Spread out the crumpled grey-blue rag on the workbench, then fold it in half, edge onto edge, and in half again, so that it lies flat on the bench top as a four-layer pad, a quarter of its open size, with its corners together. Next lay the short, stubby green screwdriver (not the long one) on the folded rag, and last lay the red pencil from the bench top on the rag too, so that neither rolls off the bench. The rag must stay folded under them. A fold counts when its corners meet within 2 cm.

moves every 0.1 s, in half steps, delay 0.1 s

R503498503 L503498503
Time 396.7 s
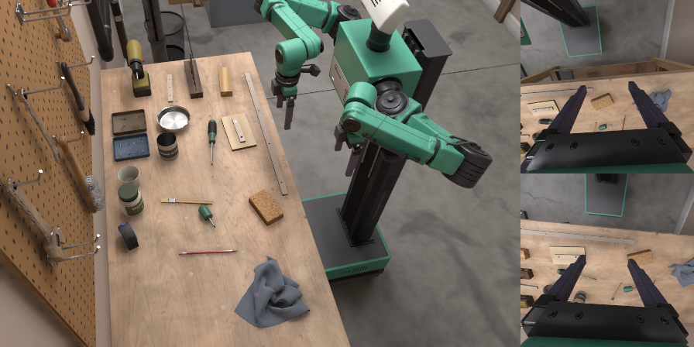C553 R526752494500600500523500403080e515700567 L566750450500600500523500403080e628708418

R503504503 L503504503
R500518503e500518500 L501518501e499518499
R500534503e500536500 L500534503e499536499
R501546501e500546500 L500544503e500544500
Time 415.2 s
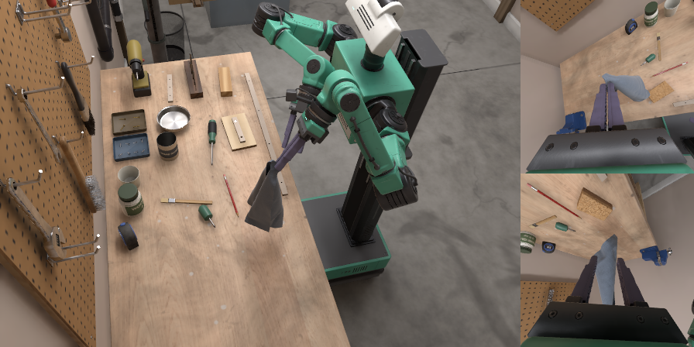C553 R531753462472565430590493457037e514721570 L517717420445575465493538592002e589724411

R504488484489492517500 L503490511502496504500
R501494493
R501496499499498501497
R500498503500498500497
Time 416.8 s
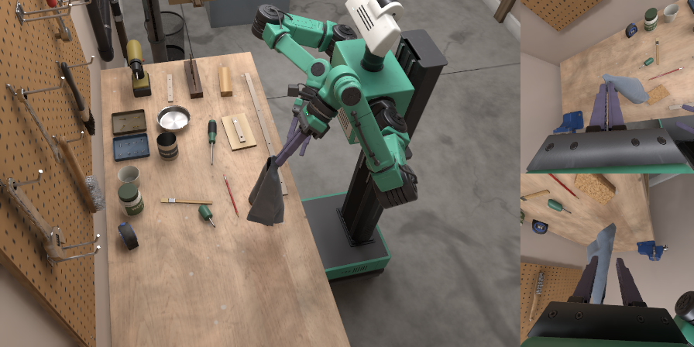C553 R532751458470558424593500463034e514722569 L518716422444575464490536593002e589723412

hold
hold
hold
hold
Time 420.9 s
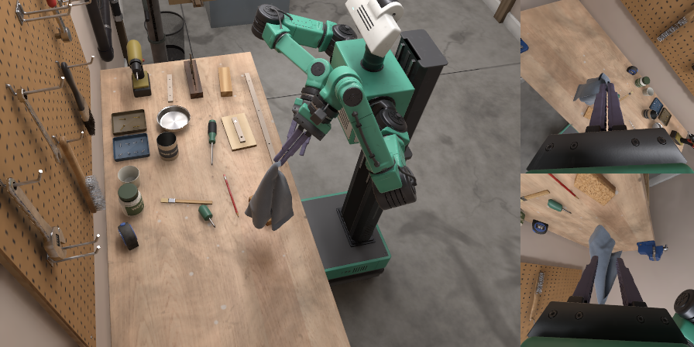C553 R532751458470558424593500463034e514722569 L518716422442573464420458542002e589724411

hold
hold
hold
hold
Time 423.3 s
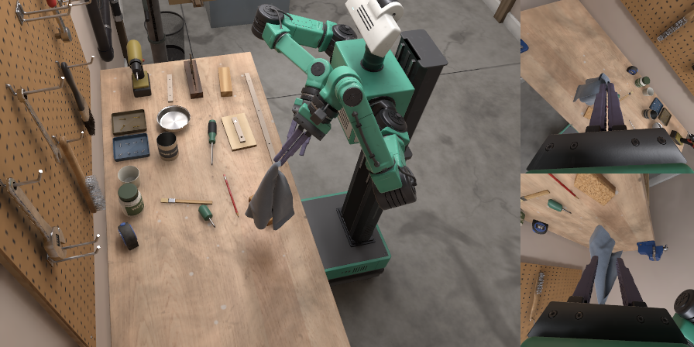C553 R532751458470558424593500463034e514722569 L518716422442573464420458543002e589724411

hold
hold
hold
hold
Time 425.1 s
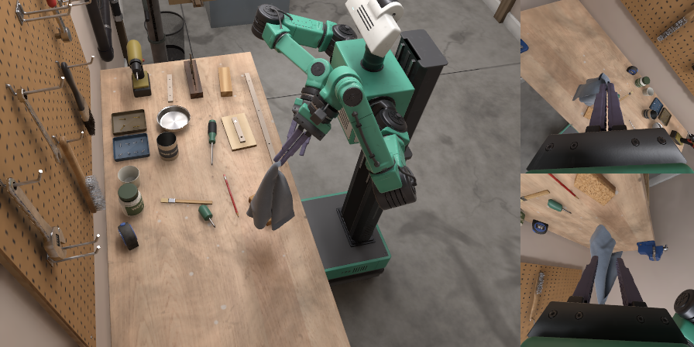C553 R532751458470558424593500463034e514722569 L518716422442573464420458543002e589724411

R506516453496506502500
R508524436497508503500
R508528430494508503500
R508528428494508503500e516510425
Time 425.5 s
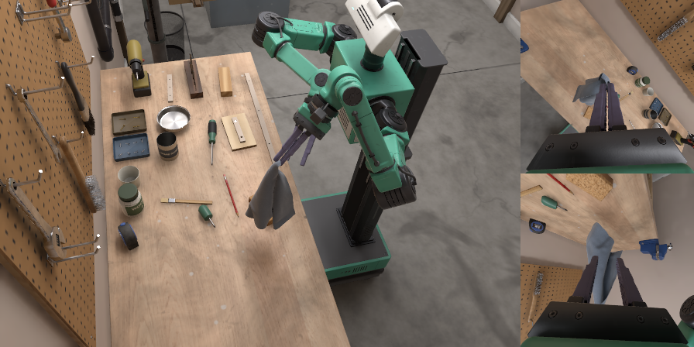C553 R533754449466556424591500459034e514723558 L517716422442573464420458543002e589724411

R509528429494508503503
R509526429493508502500
R507526429493508502500
R501522435494506503500
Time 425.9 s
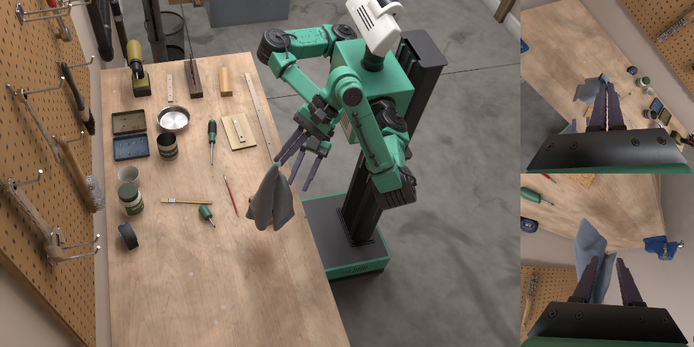C553 R534761433460553425589500454037e519727541 L518716422442573464420458542002e589724411

R497518442496504502500e528512453
R489510454
R483504462
R481502468
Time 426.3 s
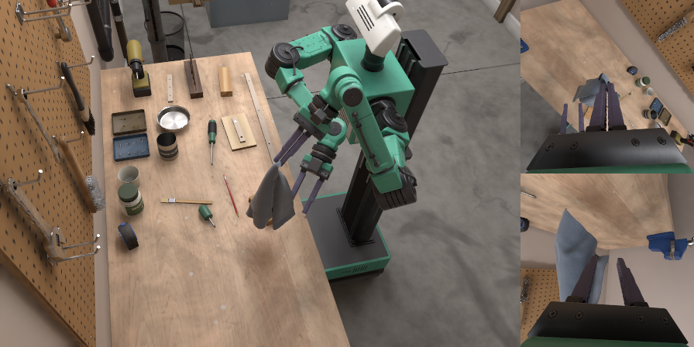C553 R533765419457550425587500450037e525730530 L518716422442573464420458542002e589724411

R482502472
R493500485499500501500
R500498497
hold
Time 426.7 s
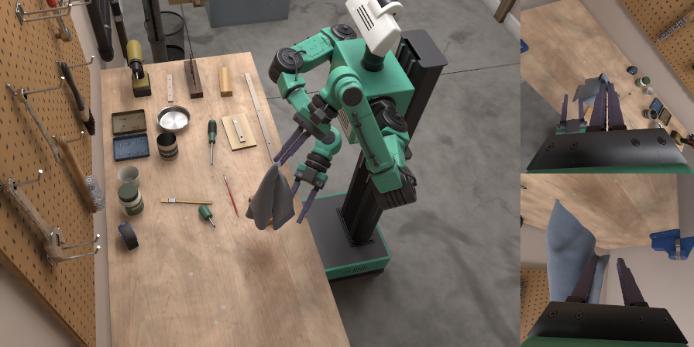C553 R529766413457550425587500450037e528731527 L517716422442573464420458543002e589724411

R502498504500500500463
hold
R500498503
hold
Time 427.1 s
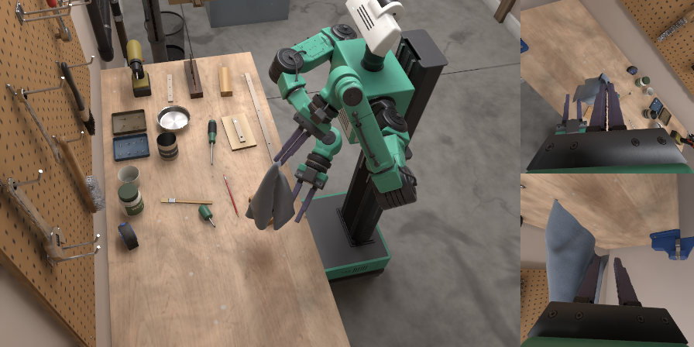C553 R529766413457550425587500450010e528731527 L518716422442573464420458543002e589724411

hold
hold
hold
hold
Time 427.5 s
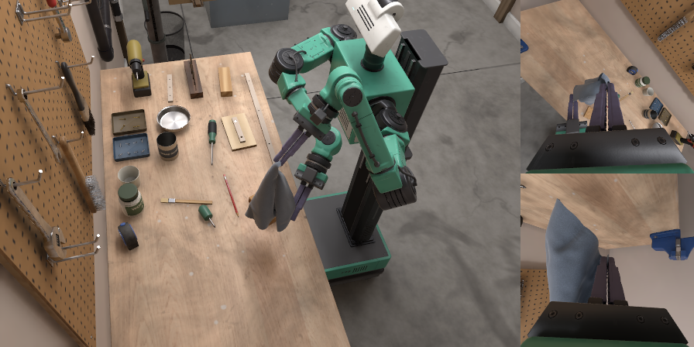C553 R529766413457550425587500450002e528731527 L518716422442573464420458543002e589724411

hold
hold
hold
hold
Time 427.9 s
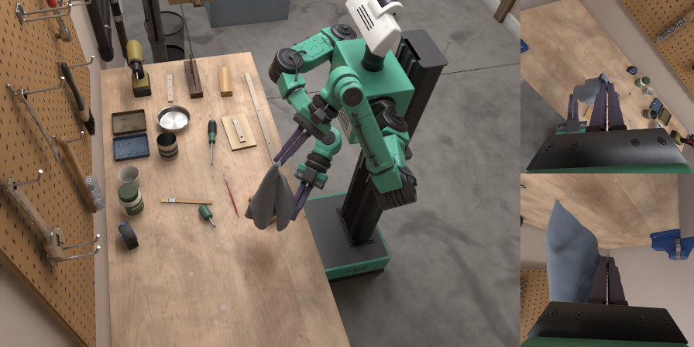C553 R529766413457550425587500450002e528731527 L518716422442573464420458543002e589724411

hold
hold
hold
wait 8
R500496503 L500498500501498501500
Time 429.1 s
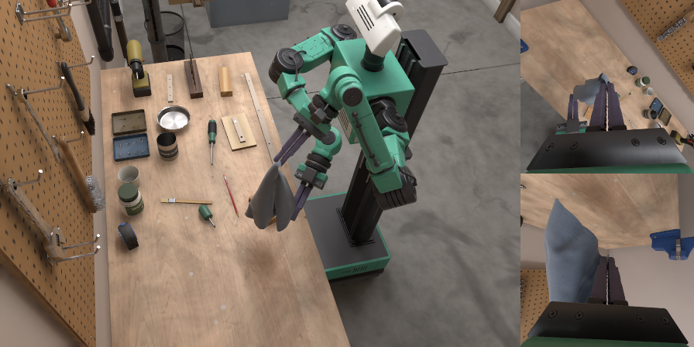C553 R529766413457550425587500450002e528731527 L518716422442573464420458543002e589724411

R497494503 L497500497503496503500
R492492503499500501500 L494502494507492504500
R487492505 L493502493510488507500
R485490505500502503500 L488502489512484508500
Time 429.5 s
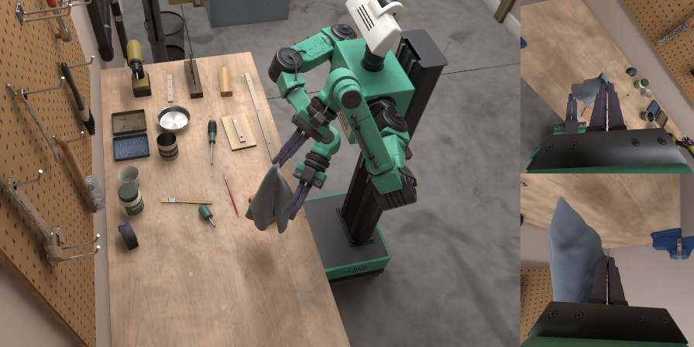C553 R528765413457550425587500450002e527731527 L516716420442574465419454537002e589724411

R482486505499502504500 L487504485516480509500
R476484505500502506500 L483506481519478512500
R470484505500502506500 L480508478520474514500
R468482505500502506500e497488506 L475510474524470515500
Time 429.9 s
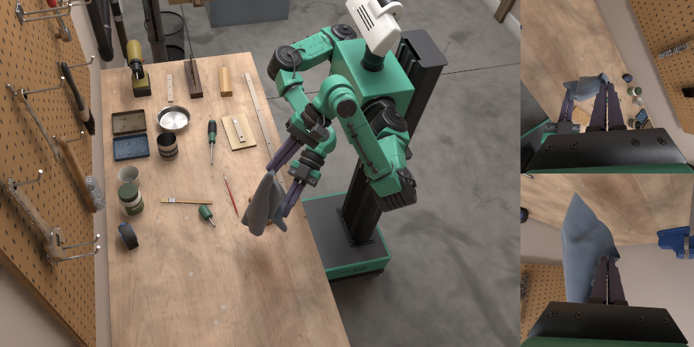C553 R523763414454548425586503449002e527730529 L512718416442574465419445518002e589725411

R465478508499502507500e496488507 L472510471526468516500
R462476508499502507500e493490513 L474510470527466518500
R461476507499502507500e496492507 L471512470527464518500
R461478507499502507500e496492507 L471512470529464519500
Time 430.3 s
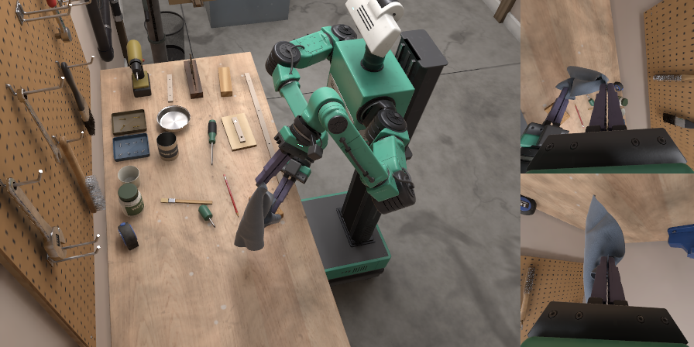C553 R514758414451546426585507448002e525728531 L506721409442574466426435486002e588727411

R461480507499502507500 L472512468529464519500
R461480507500502508500 L471514467530464518500
R461480507500502508500 L469516468530464518500
R461482507499502507500 L472516468529464516500
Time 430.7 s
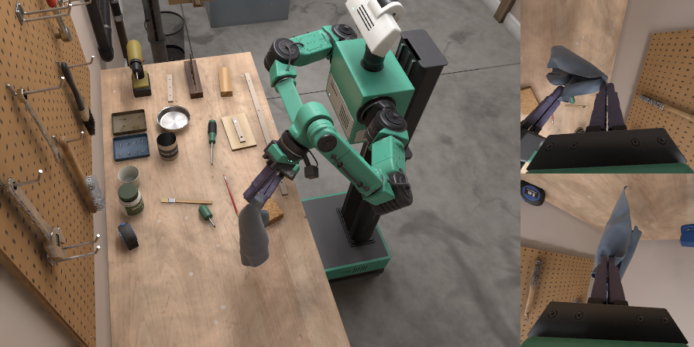C553 R505754415447543426584512447002e524726533 L499724401442574467443433452002e587728411

R462484508499502507500 L472518468529464516500
R462486508499502507500 L471520470529464519500
R461486507499502507500 L471522470529464519500
R462488505499502507500 L471522467529464516500
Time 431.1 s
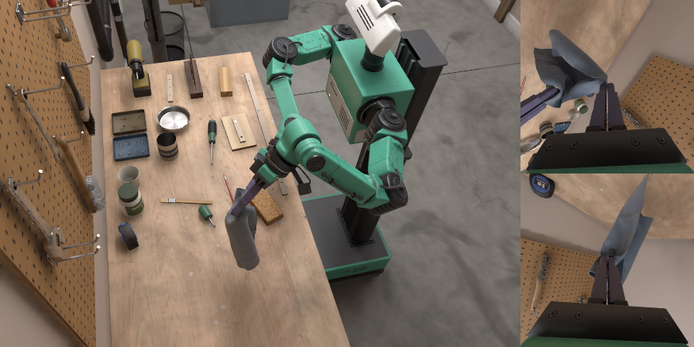C553 R496751416445540427583515446002e523726534 L492729394441574467468442425002e584729411

R461490507500504508500e501496499 L471524467529464516500e485500505
R461492507500504508500 L472524468530464518500
R462492508499502507500 L472524468529464519500
R462492508499502507500 L471526470529464516500
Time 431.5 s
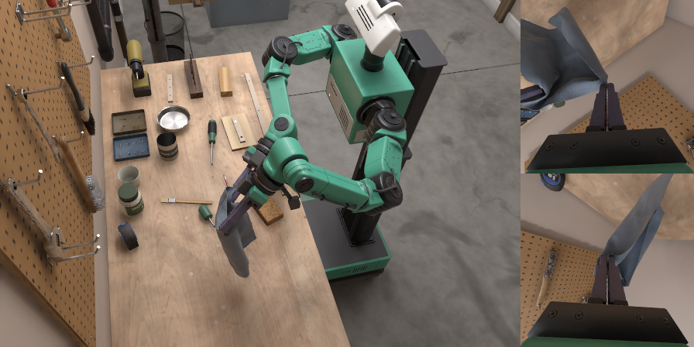C553 R487750417441536428580520444002e523726534 L485735386441574468498459409002e581730412

R462492508499502507500 L471528470529464516500
R463494507500502506500 L472526471529464516500
R466494507500502506500 L475522474524468515500
R475494506500502506500 L480514481519476512500e465522511
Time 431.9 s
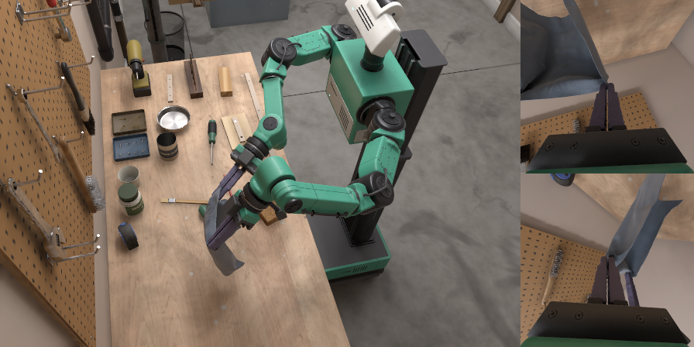C553 R478749418438534429579523443002e523728535 L478742378441574469527482405002e576731413

R480494506499502504500 L484508485514480511500e455542515
R483496506499502504500e503506494 L490514485514482508500e454544520
R483496506e503500494 L490516485513482507500e457536520
R483496506500500503500 L490514485513482507500e461526524
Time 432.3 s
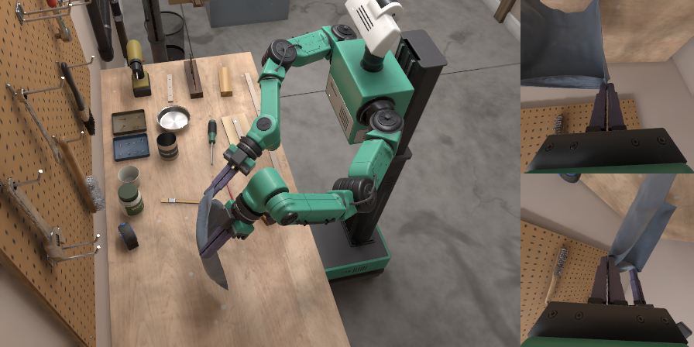C553 R473748418437532429577526442002e523729534 L475745374440574470541496409002e568738416

R487494507499500504500 L491508486510484507500e467514521
R492494509499502504500 L495506487506486506500e476512516
R495494509 L498500490502490504500e482504510
L501498493499494501500e492500506
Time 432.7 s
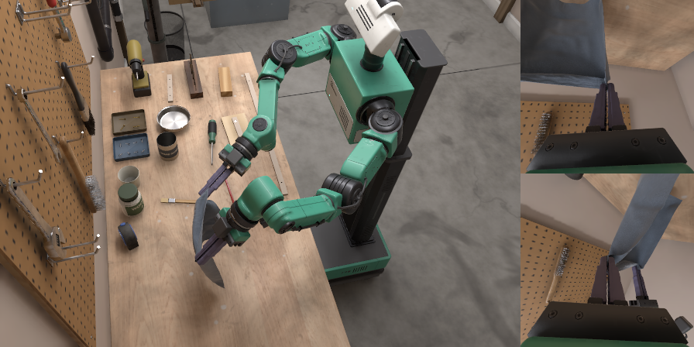C553 R471748418436530429577527442002e523729534 L472748372440574471549505413002e562743420

Le494496503
R499496510
hold
hold
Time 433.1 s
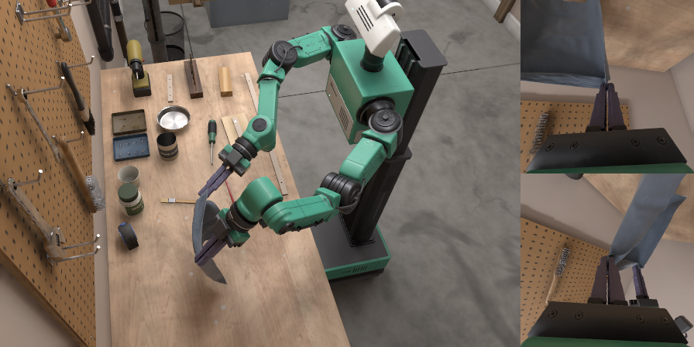C553 R470748417436530429577527442002e523729533 L472748372440575471550506413002e560743421

hold
hold
hold
hold
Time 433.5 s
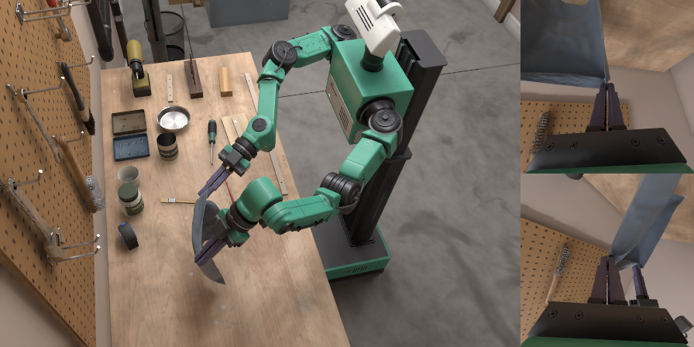C553 R470748417436530429577527442002e523729533 L472748372440575471550506413002e560743421

hold
hold
hold
hold
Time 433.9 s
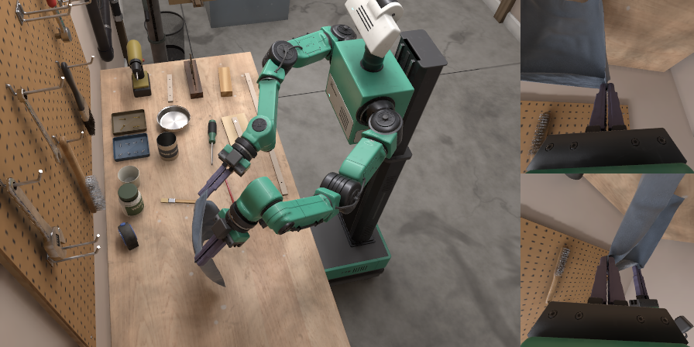C553 R470748417436530429577527442002e523729533 L472748372440575471550506413002e560743421

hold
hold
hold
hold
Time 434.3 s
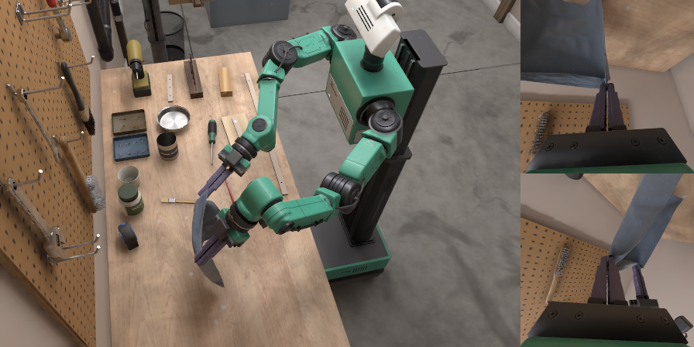C553 R470748417436530429577527442002e523729533 L472748372440575471550506413002e560743421

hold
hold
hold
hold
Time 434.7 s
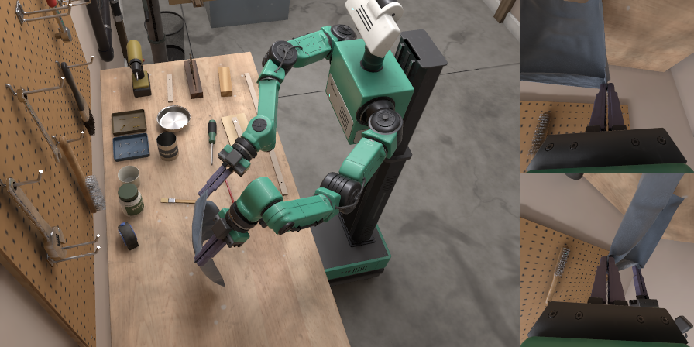C553 R470748417436530429577527442002e523729533 L472748372440575471550506413002e560743421

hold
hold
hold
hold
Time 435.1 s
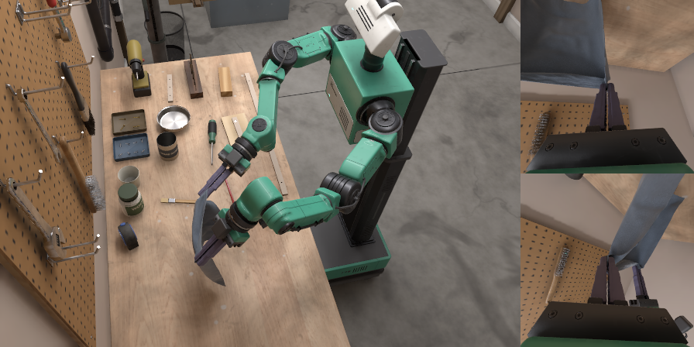C553 R470748417436530429577527442002e523729533 L472748372440575471550506413002e560743421

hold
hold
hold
R500496506496498499500 L503494503481516493500
R500496503491494497500 L503494508467538485500
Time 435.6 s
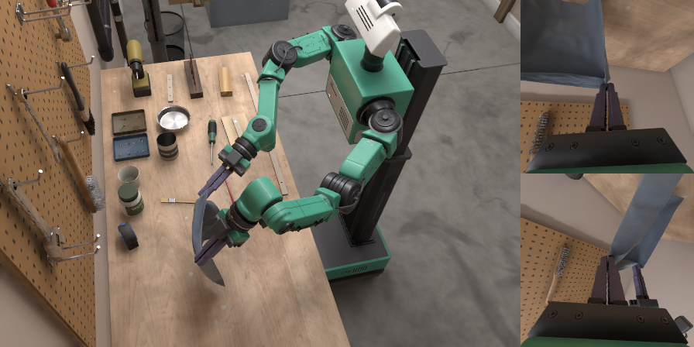C553 R470748417436530429577527442002e523729533 L472748372440575471548504412002e560743421

L503492508457552481500
R502496504 L502492504450560477500
L501492501447566477500e511484491
R504498504 L503492500447568477500
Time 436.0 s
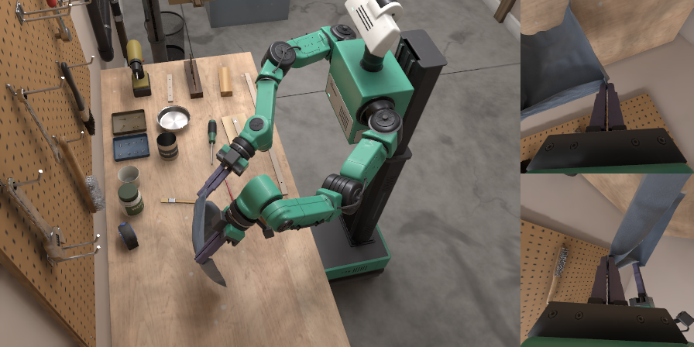C553 R470748417438528427579524443002e522730534 L472748374440575471508470405002e562743420

L504492501447566477500
L503494503446566476500
L503494503446568476500
L503492503447568477500
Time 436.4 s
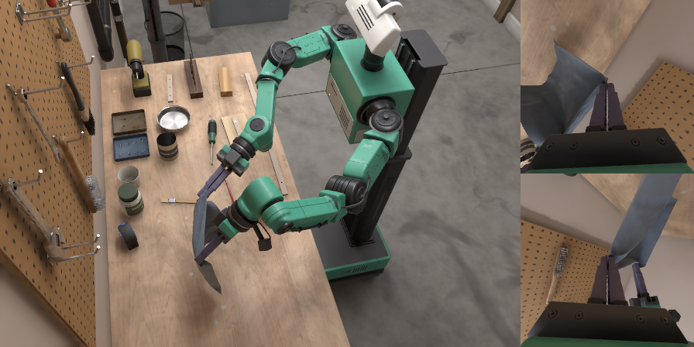C553 R470748417438528427579524443002e522730534 L472748374439575473457440432002e564741419

L503492500446566479500
L503494500446566479500
L503494503446568479500
L503492503446568479500
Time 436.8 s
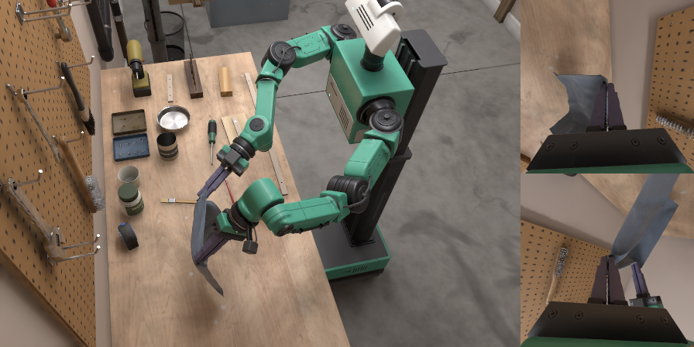C553 R470748417438528427579524443002e522730534 L472748374438575474426434487002e565740418

L503492503446566479500
L503494503444566480500
L503494500446566482500
L503494500450562483500
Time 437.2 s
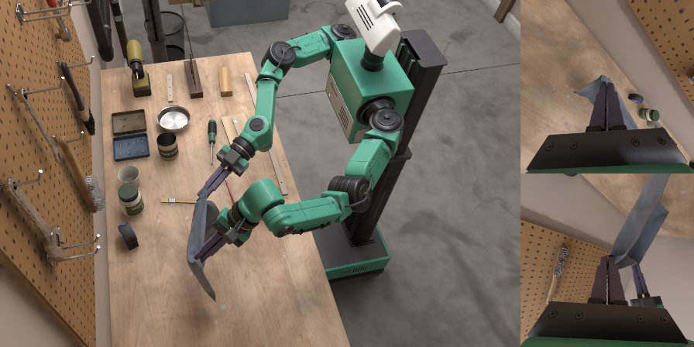C553 R470748417438528427579524443002e522730534 L472748374438574476426454549002e566739417

L504494501461548485500
L503494500473532491500
L503492500480522495500
L503494500484516496500
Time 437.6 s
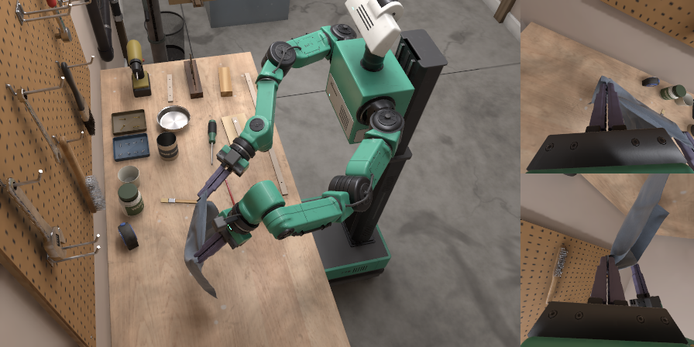C553 R470748417438529427579524443002e523730534 L472748374437575478443475578002e566738417

L504494498489510497500
hold
hold
hold
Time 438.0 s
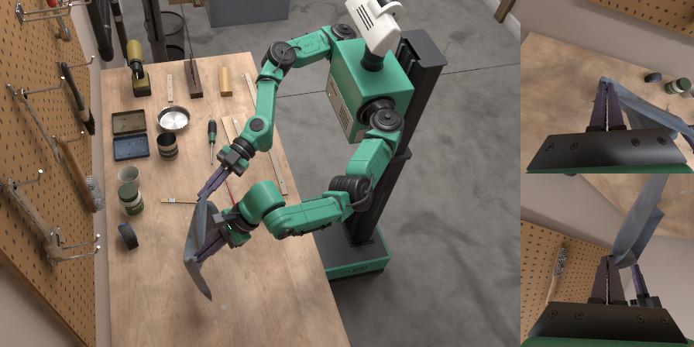C553 R470748417438529427579524443002e523730534 L472748374437574478448480583002e566738417

hold
hold
hold
hold
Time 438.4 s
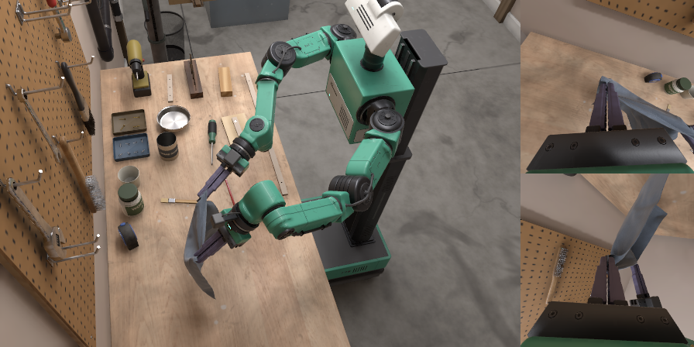C553 R470748417438529427579524443002e523730534 L472748374437574478448480583002e566738417

hold
hold
hold
hold
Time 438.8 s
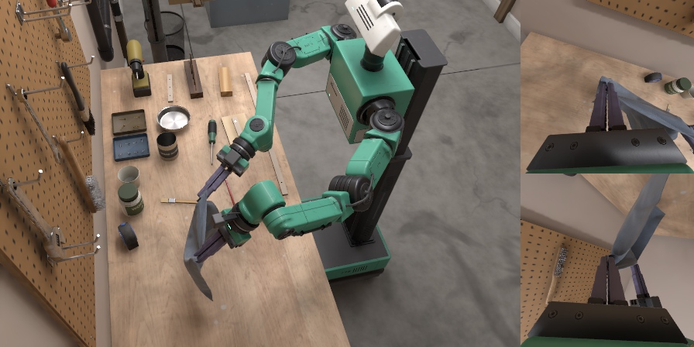C553 R470748417438529427579524443002e523730534 L472748374437574478448480583002e566738417

hold
hold
hold
R503520500499496499500 L506520497499500499500
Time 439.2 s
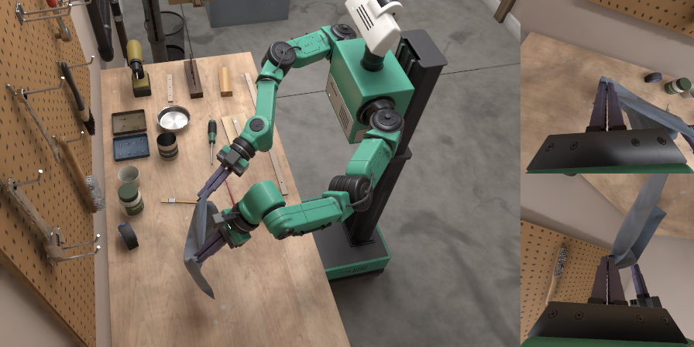C553 R470748417438529427579524443002e523730534 L472748374437574478448480583002e566738417

R506544494497492497500 L507544496500500497500
R514556491498490496500 L514554494503500494500
R525556491503490494500 L525554497505500491500
R545546499514488494500 L547544500510500487500
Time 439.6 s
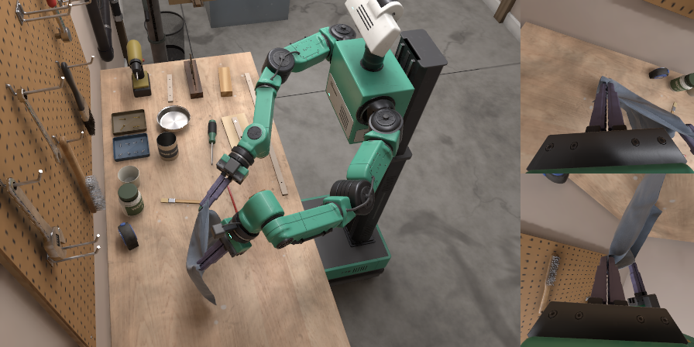C553 R472758414444530423583522448002e522736533 L473758373440577479447480582002e568741416

R565534504524486492500e503460500 L565532504514502483500
R572530508528486491500 L574526507517502483500
R572532508530486492500 L574526507517500483500
R571532507530484492500 L571526507515500481500
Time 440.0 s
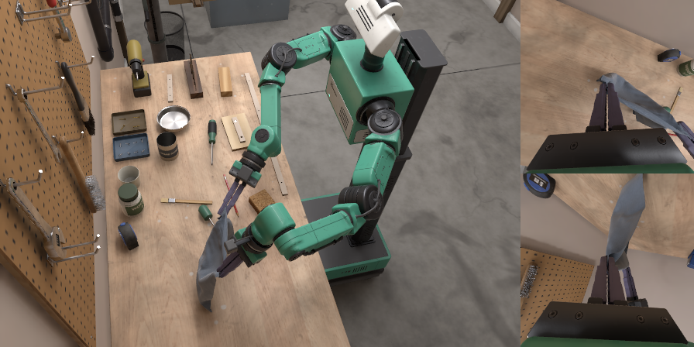C553 R485766414453546424588525460002e523731533 L486766373450586488444478580002e573744414

R568534507527484489500 L569532505516502480500
R571542507521484490500e515480487 L572540505514500480500
R574548507514486491500e510492490 L574546507508500480500
R572554508508490491500 L574550507504500482500e542520493
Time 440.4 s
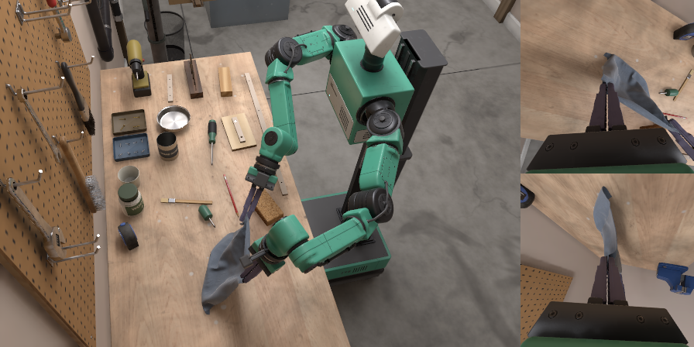C553 R500775415466561429594524476002e526724531 L501775374463593497441478577002e580745412

R571556507505490491500 L570554508502498483500e545514493
R567558505503490491500e491544497 L568556507502498483500e548506493
R564556505501492493500e493552496 L568556507501500484500
R564556505501492493500 L565556507501500484500
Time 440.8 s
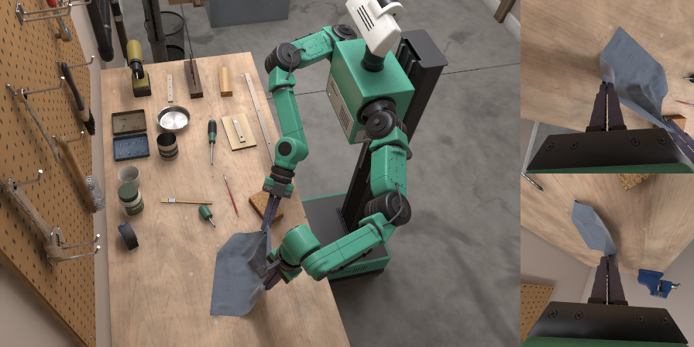C553 R514788416474566429597519483002e525729531 L516788374475597498437485576002e591748410

R568556507501490490500 L567554505502498483500
R567554505501490490500 L568554504502498483500
R564552505501490493500e505554491 L565552504501498484500
R558546506501492493500 L559544501501498484500
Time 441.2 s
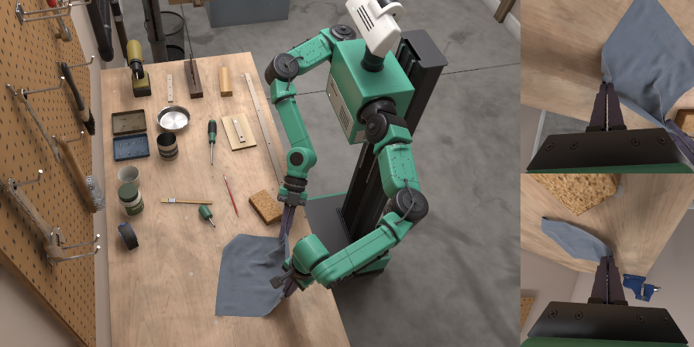C553 R529800416483568428599513490002e525738530 L530800375487599499435492576002e601744409

R550536506500492492500 L554534499501500484500
R540526505500492492500e504530501 L547530497500500486500
R530520503500494494500e504532504 L535528498500500489500
R516510504500496497500e503522503 L521526498
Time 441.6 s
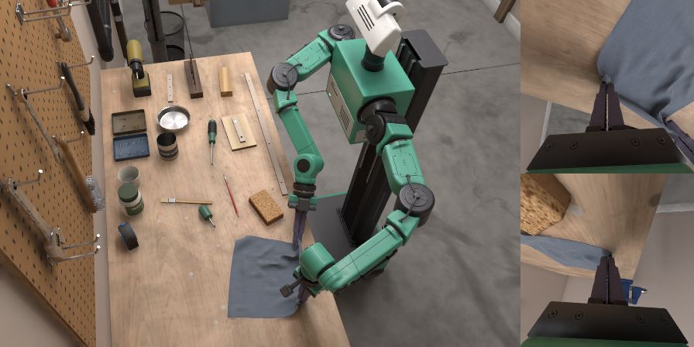C553 R539808416491569428600508495002e526747529 L541809374498600500434498575002e605739409

R506500503500498500528 L510524501500500497510
R504498504500500500500 L506516500499498499506
R506498503 L508512497499498499515
R508498500 L511512494499498499500
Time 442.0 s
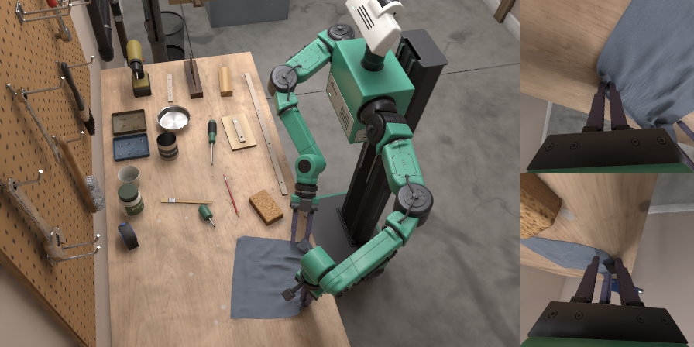C553 R540809417492569428600507496030e526750530 L543812374500600500433500575012e604741409

R513494501 L513506493499498499520
R520490502 L514504491
R520482502 L511504494
R517460502 L510504496500502500500
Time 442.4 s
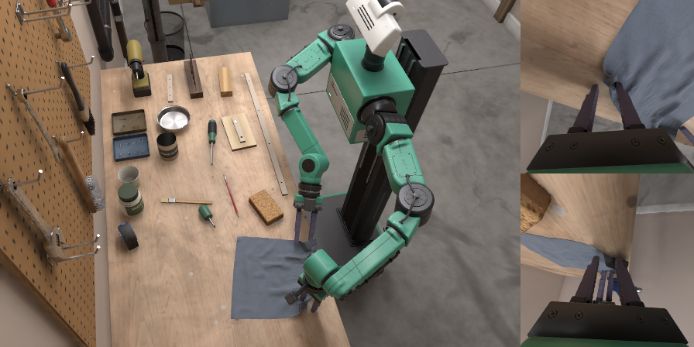C553 R543807417492569428600507496030e527750529 L544812372499600500433500574032e605740409

R513436501 L508502500500504500500
R507420501 L504490501
R504418501e494448497 L503472503
R501446501 L502440504
